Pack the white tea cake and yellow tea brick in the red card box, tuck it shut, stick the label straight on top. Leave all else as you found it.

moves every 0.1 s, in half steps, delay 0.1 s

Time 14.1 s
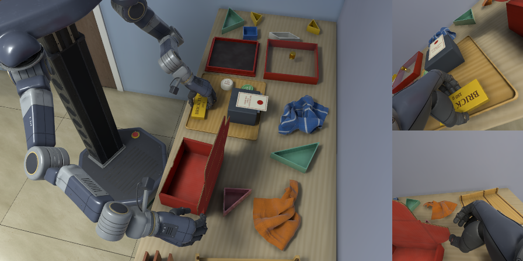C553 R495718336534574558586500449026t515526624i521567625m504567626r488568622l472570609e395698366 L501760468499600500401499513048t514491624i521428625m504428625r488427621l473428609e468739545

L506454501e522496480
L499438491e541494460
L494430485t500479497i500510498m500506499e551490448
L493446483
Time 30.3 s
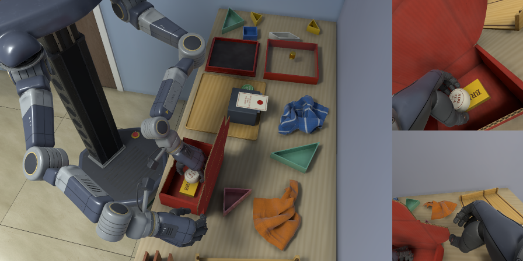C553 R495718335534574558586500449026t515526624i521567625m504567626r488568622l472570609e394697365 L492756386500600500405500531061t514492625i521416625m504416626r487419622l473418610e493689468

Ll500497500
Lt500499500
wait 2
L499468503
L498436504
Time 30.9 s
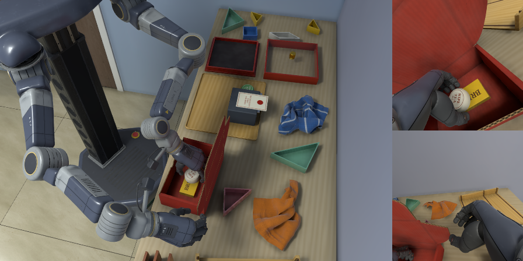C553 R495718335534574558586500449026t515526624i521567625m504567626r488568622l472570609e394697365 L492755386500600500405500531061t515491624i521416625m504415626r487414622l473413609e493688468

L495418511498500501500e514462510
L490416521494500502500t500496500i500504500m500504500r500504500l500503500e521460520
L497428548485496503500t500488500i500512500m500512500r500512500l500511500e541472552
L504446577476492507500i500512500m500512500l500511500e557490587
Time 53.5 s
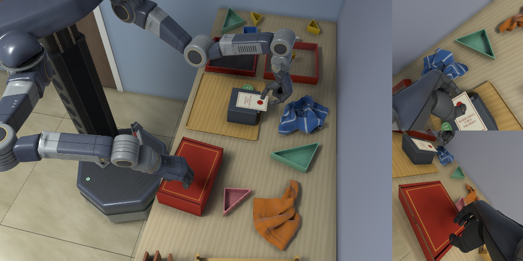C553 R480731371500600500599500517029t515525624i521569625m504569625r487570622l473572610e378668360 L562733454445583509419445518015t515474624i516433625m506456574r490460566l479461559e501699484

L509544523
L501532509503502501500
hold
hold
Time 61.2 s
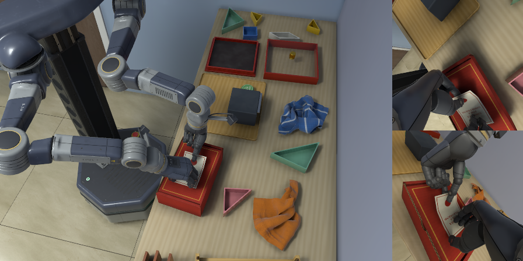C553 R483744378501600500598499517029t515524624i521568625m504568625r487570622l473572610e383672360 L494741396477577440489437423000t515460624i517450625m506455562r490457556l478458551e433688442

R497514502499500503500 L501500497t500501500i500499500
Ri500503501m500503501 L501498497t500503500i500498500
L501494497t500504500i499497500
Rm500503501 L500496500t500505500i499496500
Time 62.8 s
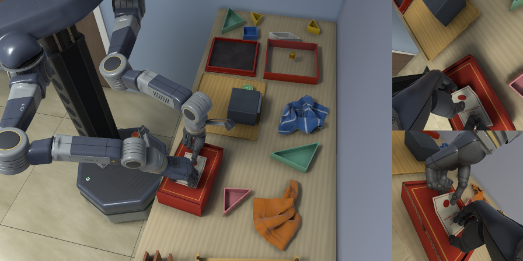C553 R483744378502600500598498517029t515525624i521568625m504569625r487570622l473572610e383673360 L494741394479582446487443419007t515468625i515436626m506457572r490459566l478461559e435688442

Li500503499m500500502
Ri500508501
hold
hold
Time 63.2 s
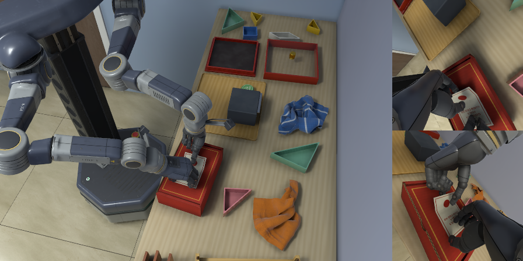C553 R483744378502600500598498517030t515524625i521568625m504569625r487570622l473572610e383673360 L494741394479582446487443419005t515468625i515439625m506457574r490459566l478461559e435688442

L503500501
hold
Ri500508501
hold
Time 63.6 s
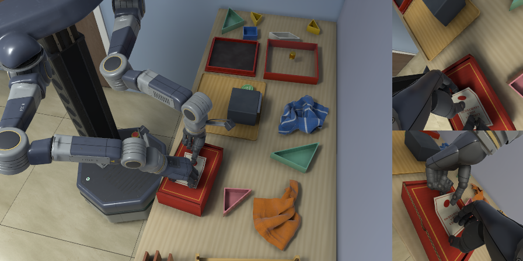C553 R483744378502600500598498517030t515524625i521568625m504569625r487570622l473572610e383673360 L494741394479582446487443419005t515468625i515439625m506457574r490459566l478461559e436688442

Ri500509502
R498502504 L505498514
R498482504 L514490534498500501500
R506474513499492503500 L525482553495504503500t500508500i499492500
R519478531498480501500i500497499m500498500 L533474569487512506500t500513500i499487500
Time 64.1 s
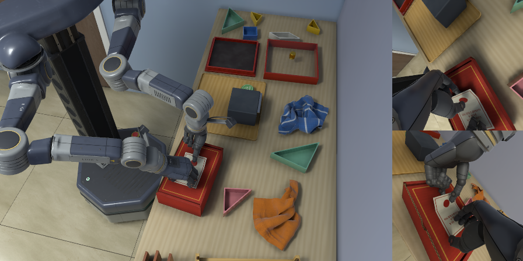C553 R483742378501600500598499518036t515524624i521577627m504573627r487570622l473572610e384672360 L497740399479581445488442419005t515468625i515439625m506457574r490459566l478461559e435688442

R525490543500470500500i500493499m500497499 L540470579481516508500i500488500e523492499
R529496546500466500500i500493499 L545468583480518509500e539478497
R527500540500470500500i500496499 L549470583481518511500e549454498
R524502535500474500500 L549470583481518511500e563434500
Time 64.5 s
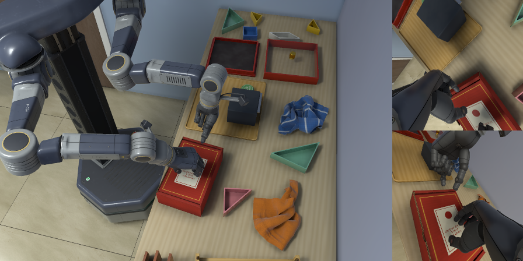C553 R489740387500600500592500540031t515524624i521570626m504570626r487570622l473572610e392677361 L506733415467571438483431430024t515480625i515426625m506457574r490459566l478461559e442683442

R517508525500482500500 L535476566486516507500
R507516514500492500500e515510504 L514488531492508503500e527472504
R499522506 L500496507
R497522499500500500500
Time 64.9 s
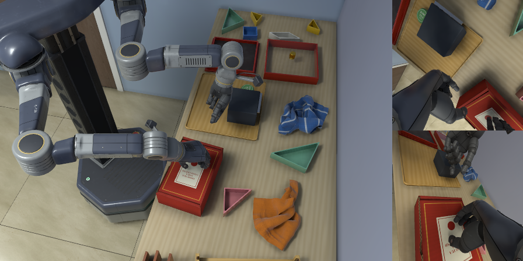C553 R492742391500600500587500550031t515524624i521569625m504570626r487570622l473572610e395679363 L512729426458563435481424438025t515481625i515425625m506457574r490459566l478461559e449675442

R498518501 L497500499502500499500
hold
R497516499t500501500
L503500501
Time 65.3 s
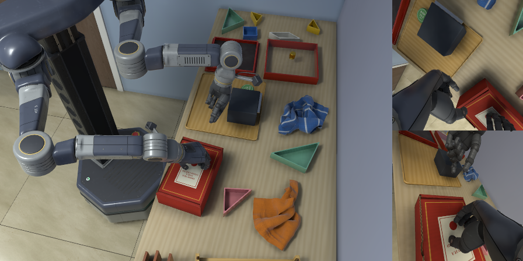C553 R492744391501600500587499550030t515524624i521569625m504569625r487570622l473572610e396681363 L511729426458564435480424438025t515481625i515425625m506457574r490459566l478461559e448675442

hold
R494502499i500501501
R494480499
R487456492t500491500i500511501m500510501r500509500l500509500
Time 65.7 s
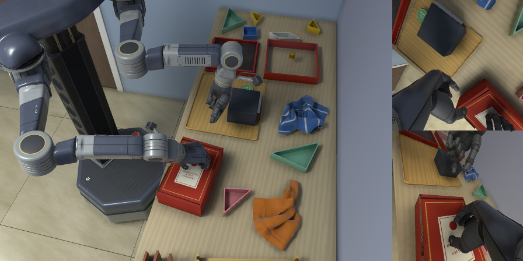C553 R492743391500600500587500550031t515524624i521570626m504570625r487570622l473572610e395680363 L512729425458564435480424438025t515481625i515425625m506457574r490459566l478461559e449675442

R470438484t500483500i500517500m500518500r501514500l500517499e470470492
R455434477t500481500i500518499m500518499r501515500l500518499e459466489
R448436470m500511499r500512500e447468490
R446436467e448474492
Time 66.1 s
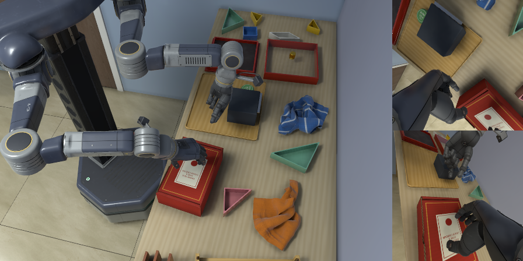C553 R487732387500600500587500550060t515510625i521585626m504585626r488583622l473588609e389675361 L512729425458564435480424438025t515481625i515425625m506457574r490459566l478461559e448674442

R446436467i500501500m500501500e448474495
R459450475e464480498
R479476490e483494500
Re500500500
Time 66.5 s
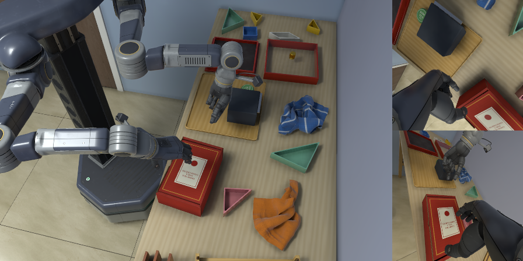C553 R475719379500600500587500549071t515504624i521589625m504589625r487589622l473592608e377669360 L511729425458564435480424438025t515481625i515425625m506457574r490459566l478461559e448675442

hold
hold
hold
R499500503
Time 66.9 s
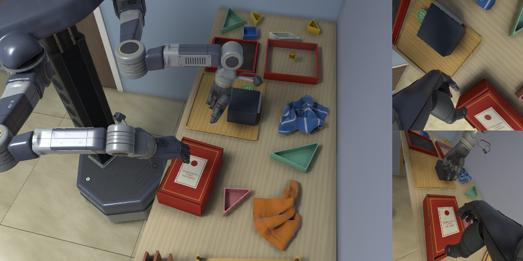C553 R475719379500600500587500550071t515504624i521589625m504589625r487589622l473592608e377669360 L512729425458564435480424438025t515481625i515425625m506457574r490459566l478461559e448674442

R501500504 L496498505
hold
hold
hold
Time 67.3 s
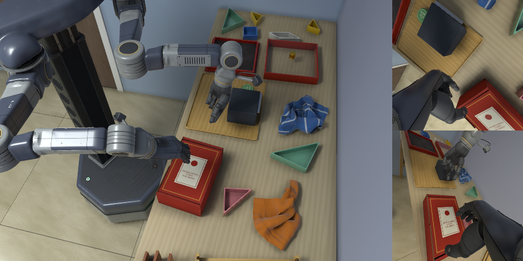C553 R475719380500600500587500550071t515504624i521589625m504589625r487589622l473592608e377669360 L511729426458564435480424438025t515481625i515425625m506457574r490459566l478461559e448674442

hold
hold
hold
hold
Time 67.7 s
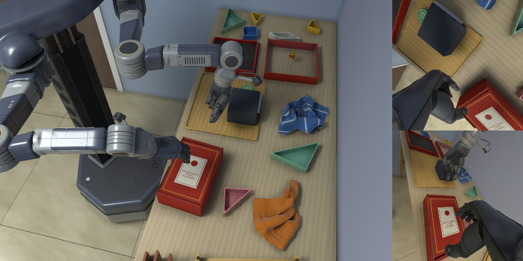C553 R475719380500600500587500550071t515504624i521589625m504589625r487589622l473592608e377669360 L511729426458564435480424438025t515481625i515425625m506457574r490459566l478461559e448674442

hold
hold
hold
hold
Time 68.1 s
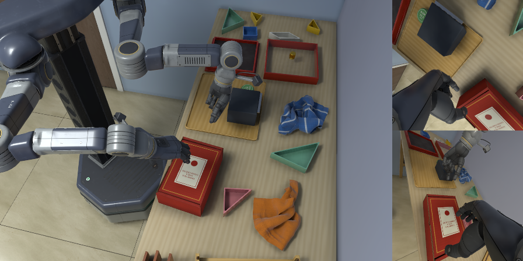C553 R475719380500600500587500550071t515504624i521589625m504589625r487589622l473592608e377669360 L511729426458564435480424438025t515481625i515425625m506457574r490459566l478461559e448674442

done
